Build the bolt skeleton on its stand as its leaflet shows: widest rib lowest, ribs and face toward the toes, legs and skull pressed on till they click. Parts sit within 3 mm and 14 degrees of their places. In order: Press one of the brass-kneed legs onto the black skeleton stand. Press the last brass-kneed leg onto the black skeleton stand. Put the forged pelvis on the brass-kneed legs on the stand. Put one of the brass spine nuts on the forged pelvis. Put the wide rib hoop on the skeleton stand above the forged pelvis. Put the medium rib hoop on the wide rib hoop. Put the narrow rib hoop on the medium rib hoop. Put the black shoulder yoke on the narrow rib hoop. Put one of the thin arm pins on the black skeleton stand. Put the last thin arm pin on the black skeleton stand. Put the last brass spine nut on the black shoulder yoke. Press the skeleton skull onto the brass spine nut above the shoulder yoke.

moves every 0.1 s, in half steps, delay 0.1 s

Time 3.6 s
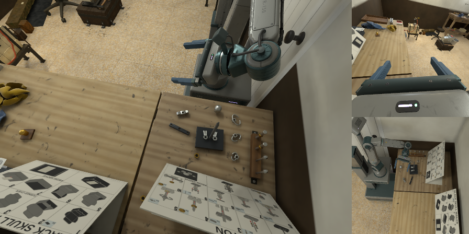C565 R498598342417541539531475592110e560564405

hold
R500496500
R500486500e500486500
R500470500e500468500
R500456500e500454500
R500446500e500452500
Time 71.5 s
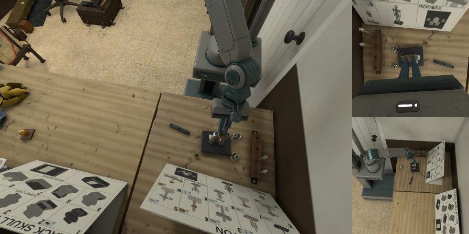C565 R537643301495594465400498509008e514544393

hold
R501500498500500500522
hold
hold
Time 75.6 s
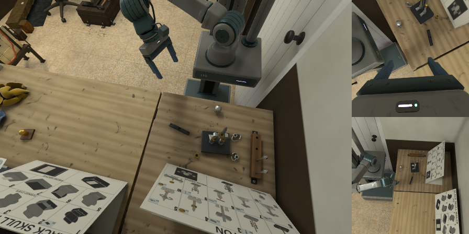C565 R484631366538588472442499419094e476603466

R426524583498508496500
R427528582498506496504
R429532580498508496500
R430540578498508496504
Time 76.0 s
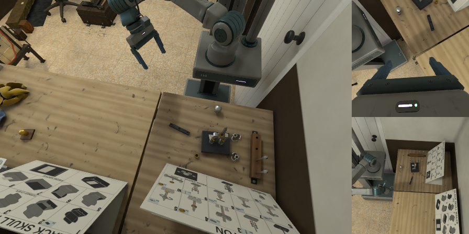C565 R469636383539586468437499422103e482612478

R435554574496510495500
R442566567494510494500
R450578558493510493500
R457588548493510493503
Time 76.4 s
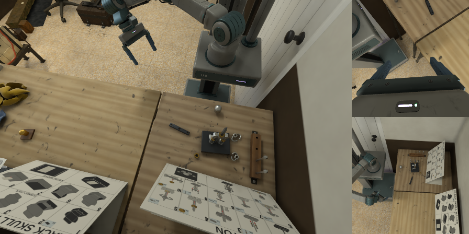C565 R458649397541583462432499426107e487623485

R466598537491510492500e520580518
R476604530491510492500e522586514
R484608521489510491500
R488610514489512491500e524560511
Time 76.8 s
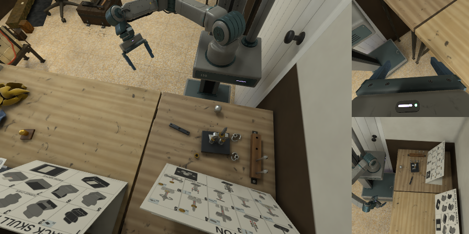C565 R452669403543577453427499431110e492640489

R490612512489512491500e522544510
R490610512489510491500e517532507
R491610511489510491500e512528503
R491606511489510491500e506516502
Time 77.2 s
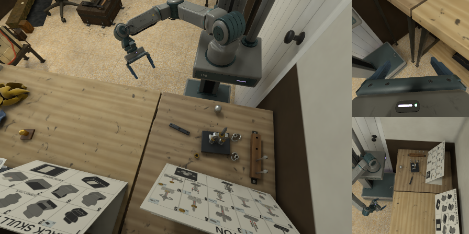C565 R450692406545570444423499436110e495647490

R492592512491510492500e506522499
R492572509494508494500e501516496
R497542505
R499516502
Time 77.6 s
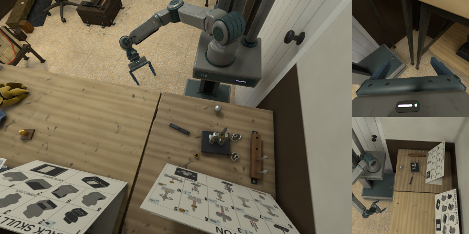C565 R449707408545565439420500441110e496651489

hold
R501500498500500500500
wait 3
R500502500
R500510500e500510500
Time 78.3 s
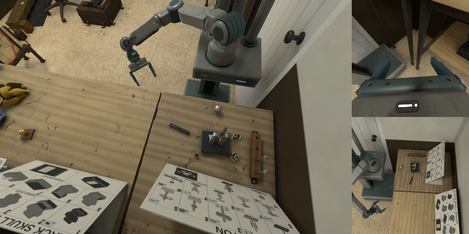C565 R449707408545565439420500441110e496651489

R500522500e500522500
R500536500e500536500
R500546500e500544500
R500556500e501552498
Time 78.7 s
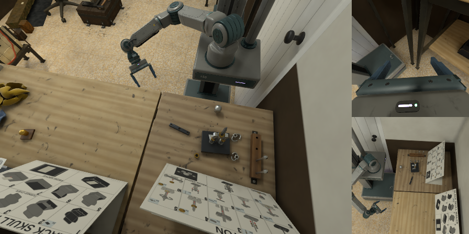C565 R449712408545565439420500441110e496657489

R500552500e501548498
R500544500e500542500
R500542500e500542500
R500542500e500542500
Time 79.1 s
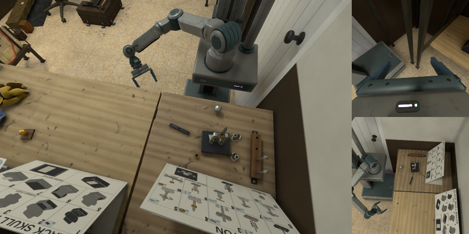C565 R449722408545565439420500441110e496667489

R500540500e500540500
R500538500e499538502
R500544500e500544500
R500544500e500544500
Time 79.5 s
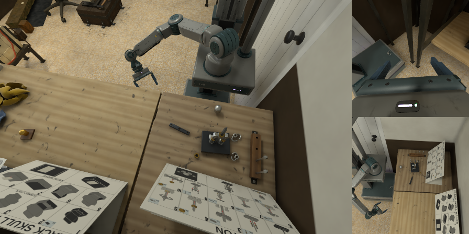C565 R449731408545565439420500441110e496675489

R500544500e500544500
R500542500e500544500
R500542500e500544500
R500542500e500542500
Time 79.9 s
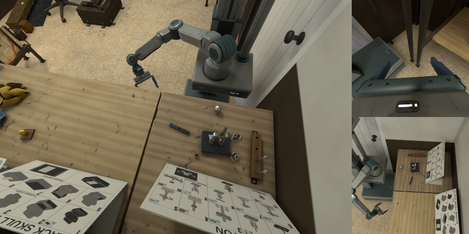C565 R449740408545565439420500441110e496684489

R500544500e500542500
R500542500e500542500
R500538500e500542500
R500532500e501538503
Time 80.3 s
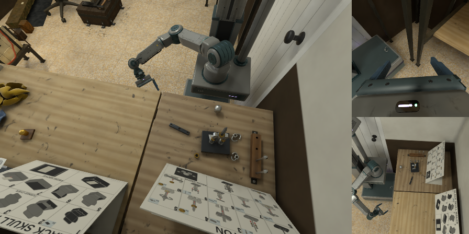C565 R449748408545565439420500441110e496692489

R500522500e501528503
hold
hold
hold
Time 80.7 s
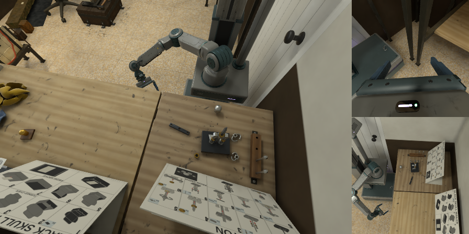C565 R449751408545565439420500441110e496696489

hold
hold
R519526493503498502495e504496505
R538550486507496507488e505488508
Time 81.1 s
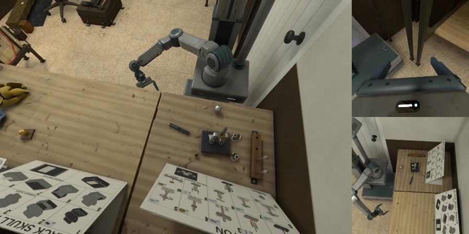C565 R450753407545566439420500440105e496695489

R557574482511494509500e507496507
R563582481512492510494
R569590478512492510500
R567590477514492512493e494492498
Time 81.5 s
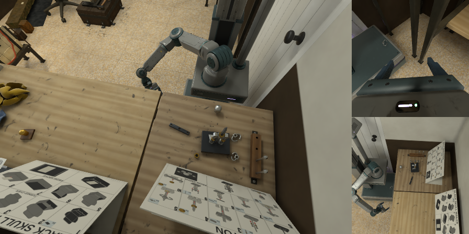C565 R462769403543573447423499436092e498696491

R569588478514492512500e487488494
R571586479514492512494
R578580479514492512500
R584574478513492513495e490510489
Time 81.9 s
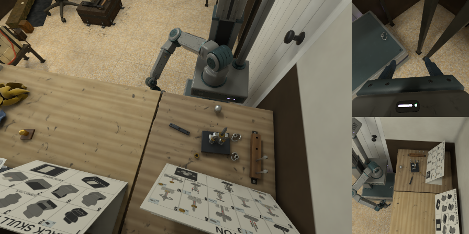C565 R477786399540581457427500432079e495696489

R589564477515492514500e489510488
R594556478515492514495e487512484
R600546479515492514500e484512480
R603538481513492513497e490522482
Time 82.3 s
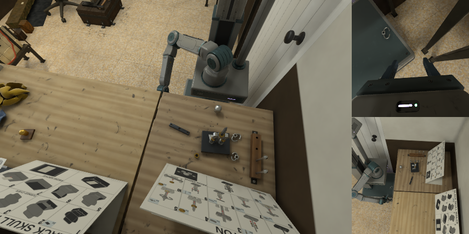C565 R495798394534588467431499428069e493698485

R606530481515492514500e483524475
R606522481515492514497e482532469
R607518482515492514500e482540462
R606518484513494513497e476546449
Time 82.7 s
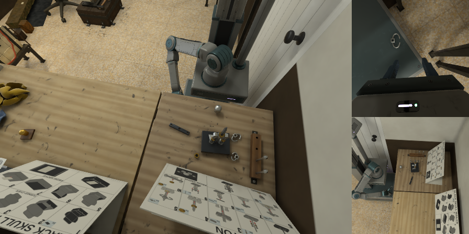C565 R516803390526594477435500424063e490705480

R603520481513494513500e463546428
R593522482511494512500e459548413
R571530487508496510500e466540420
R543534492e478530438
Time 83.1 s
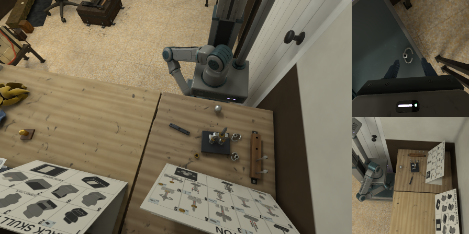C565 R535807387519597484438500422060e483714465

R518526498
hold
hold
hold
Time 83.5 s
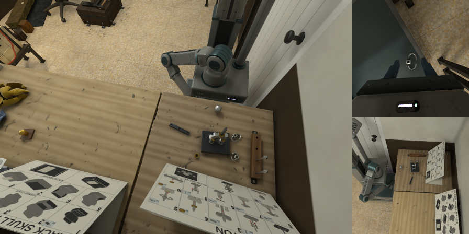C565 R537811386519597485438500422060e482716461

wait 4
R501512506506508506479e500512488
R501524510511516512462e502524475
R501530513513522516500e502530468
R501526513512520515500e500526467
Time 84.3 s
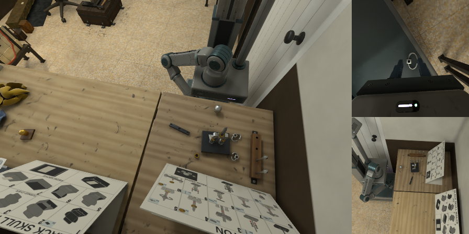C565 R537814387513598488432500426022e482720457

R500518507508512510500e499518476
hold
R500500500
hold
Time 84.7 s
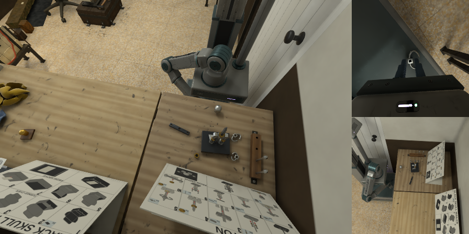C565 R537817389506599492427499432022e482722454

hold
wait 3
R502506501e497498491
R502512501e490498482
R502516501e488498478
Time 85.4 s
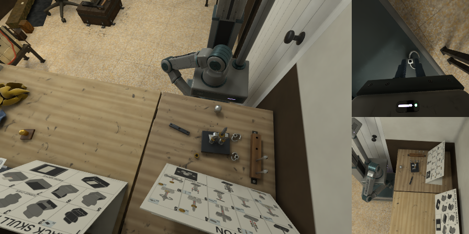C565 R537817389506599492427499431022e481722453

R499514502e490498479
R499508502e493498486
R498504499
hold
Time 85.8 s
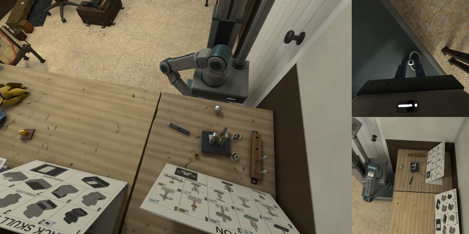C565 R537820389506599492427499431022e479721450

hold
hold
R500500500500500500478
hold
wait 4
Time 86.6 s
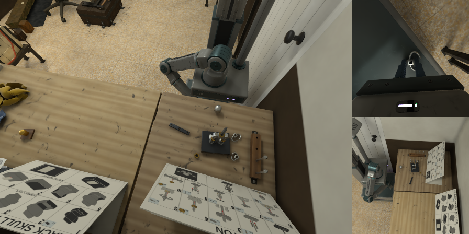C565 R537820389506599492427499431015e479721450

hold
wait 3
R500484500e485484486
R500468500e472470470
R500460500e464462460
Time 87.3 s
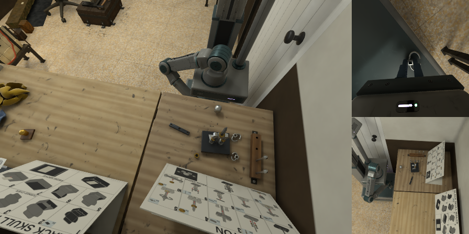C565 R537817389506599492427499431016e476718447

R502466501e467466459
R499480502e481478474
R500492500e492490487
hold
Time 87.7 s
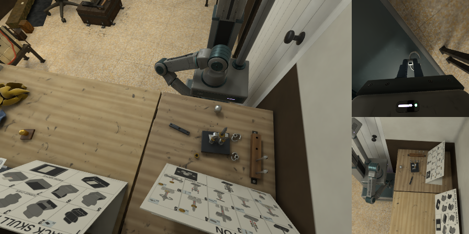C565 R537812389506599492427499431016e472714442

hold
hold
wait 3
R476502508501508496500
R450504518502514489500
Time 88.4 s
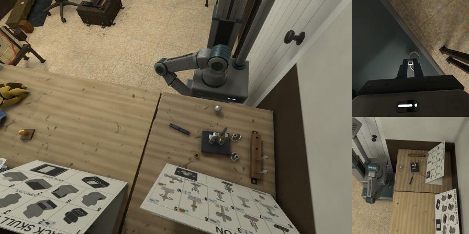C565 R536812389507599492426500432016e472713442

R419506528502522482500e480418545
R404504533503528481500e479406539
R394496538503534481500e481398533
R394484538505536484500e480396516
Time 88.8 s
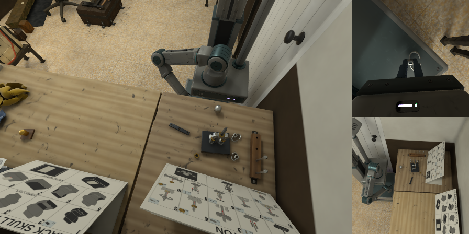C565 R519813396518598492416511447016e467695450

R398470539507538490500
R405460536508540495500
R415450535510540499500
R423444533512540503500
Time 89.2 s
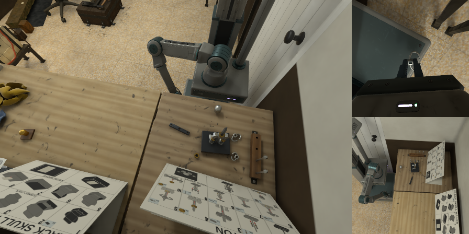C565 R500805404520598491405517472016e465675451

R431436532513538506500e511416524
R439432532513538509500
R444426530514536512500
R449422527515534514500
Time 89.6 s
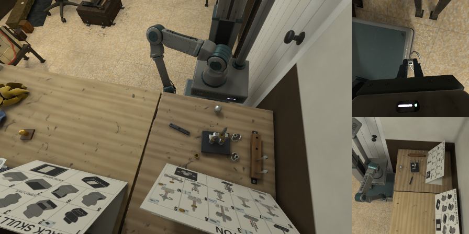C565 R487792410513599496401513500016e468658456

R448418528515534514500e526414515
R445412529515536514500e531410508
R440406525513532516500e535400501
R438400522511528517500e540396490
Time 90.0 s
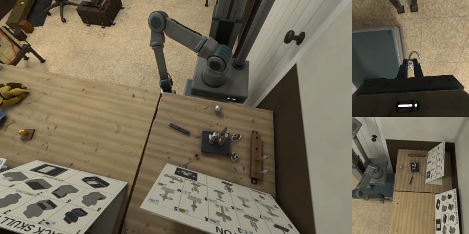C565 R476774415502600504403501524016e474640458

R436400518507522514500e545396486
R436398513505518515500e550398485
R435398508502512516500e555406486
R435398505500506514500e560414489
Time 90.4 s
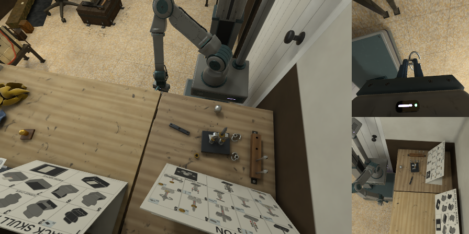C565 R463754418492599508407490536016e484619455

R432398501496500514500e564424494
R433398497494496513500e564434501
R435398493491492513500e563446510
R434398491491490513500e558458517
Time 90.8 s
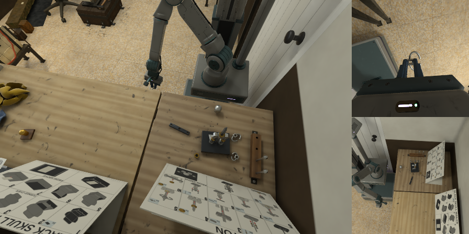C565 R450733418483598504408483535016e496606455

R433398492491488513500e555468522
R433398492491488513500e548478525
R434398491491488513500e543486526
R436400492491490513500
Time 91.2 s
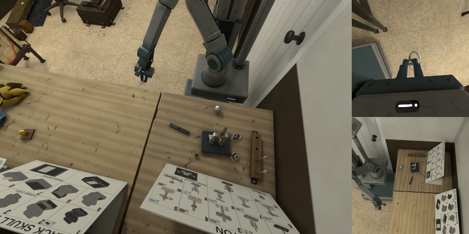C565 R437713416474597497407476529016e507600459

R443412492492490512500
R454430494493492510500
R473460497
R488484500
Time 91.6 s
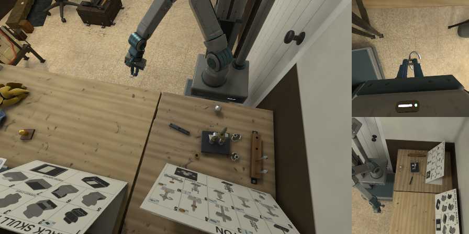C565 R428698415469595492408471525016e511600463

hold
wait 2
R501498498
R501490498e501490503
R500476500e501476503
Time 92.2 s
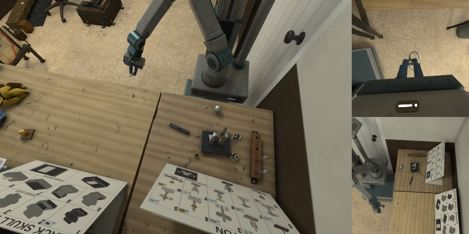C565 R428698415468595492408471525016e511600463

R499464502e501462503
R500454500e502456501
R500444500e506452502
R500444500e507452500
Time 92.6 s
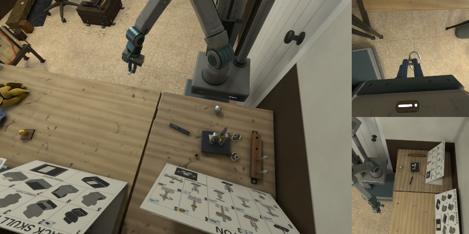C565 R428690415468595492408471525016e511591463

R500454500e503456499
R500458500e502458501
R500460500e502458501
R502460501e502458501
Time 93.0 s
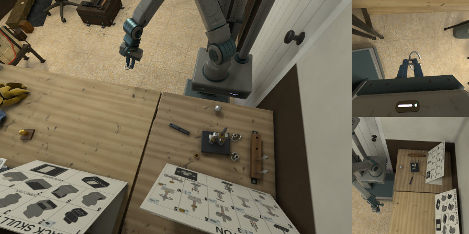C565 R428680415468595492408471525016e511583463

R500460500e502458501
R500458500e502458501
R500458500e500458500
R500458500e500456500
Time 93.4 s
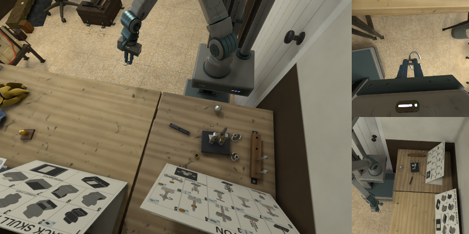C565 R428672415468595492408471525016e511574463

R500458500e500456500
R500458500e500456500
R500458500e500456500
R500456500e502456501
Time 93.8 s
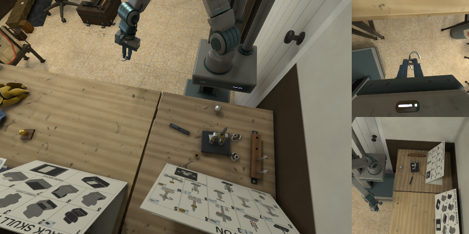C565 R428664415468595492408471525016e511566463

R500456500e502458501
R500460500e501458503
R500466500e497458501
R500476500e494466501
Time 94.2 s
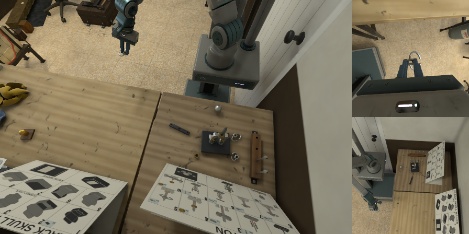C565 R428655415468595492408471525016e511557463

Re497482501
hold
hold
hold
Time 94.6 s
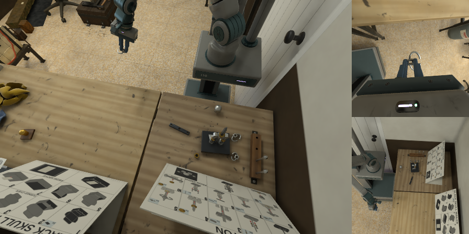C565 R428653415468595492408471525016e511555463

hold
hold
R514486475499506504500
R528470449497514508500
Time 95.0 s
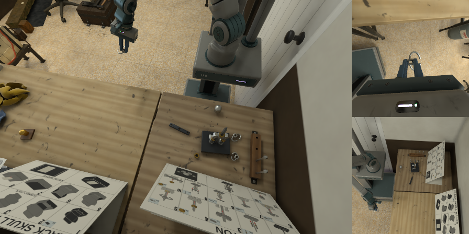C565 R428653414468594492408471527016e511554462

R543456423498520513500
R546452415498524513500
R547452414497526515500
R548452412496526514500
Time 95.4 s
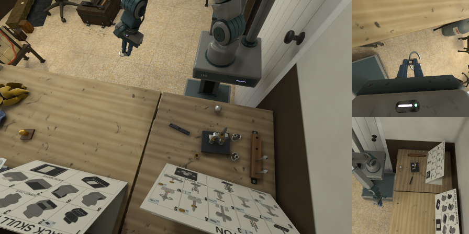C565 R437643398458591496417463541016e521541443

R550450413497526515500
R548450412498526513500
R548450412498526513500
R550450413496526514500
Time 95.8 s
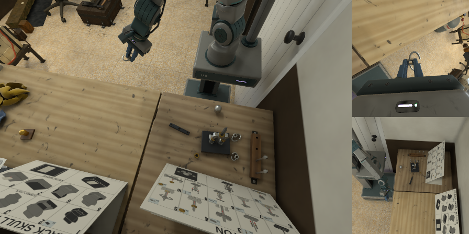C565 R446633380448586503430456556016e535534423

R551450414497526515500
R551452414498526513500
R553456415498526511500
R556460417495526508500e471504493
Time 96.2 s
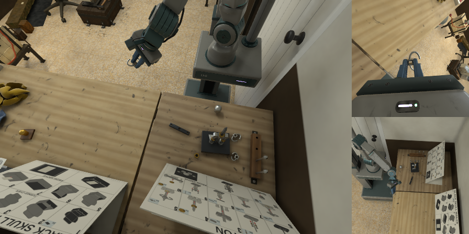C565 R456624363442580512446451568016e540533414

R565464418492526505500e457506493
R570470419492526502500e447510487
R576478421492528497500e444514476
R582484422490528493500e446518465
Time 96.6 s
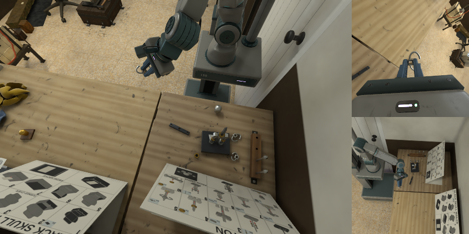C565 R470617347442580518460454579016e531535412

R589490427488528490500e453518462
R592494429486526488500e461518458
R595500431484526485500e468516458
R599506433482526481500e475516458
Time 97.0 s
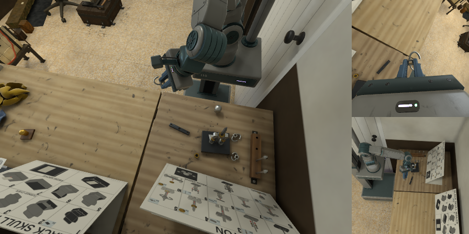C565 R488616332452586519473465590016e523538404

R599508436481526478500e480516458
R601510437480526480500e484516456
R600508434482526481500
R600508434482524481500
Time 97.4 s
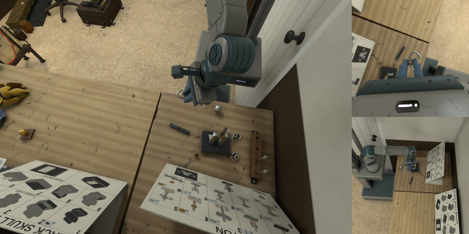C565 R508618319467593515487480597016e520541395

R600508434481524478500
R600508434480524480500
R597508436480524480500e499516458
R589510441483522482500e497516460
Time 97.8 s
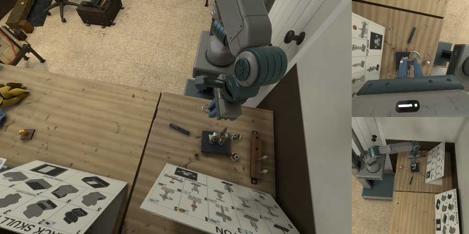C565 R528619305482598506502494600016e520544386

R563520458487516487500e496514469
R537528476491510492500
R515522491
R504510498
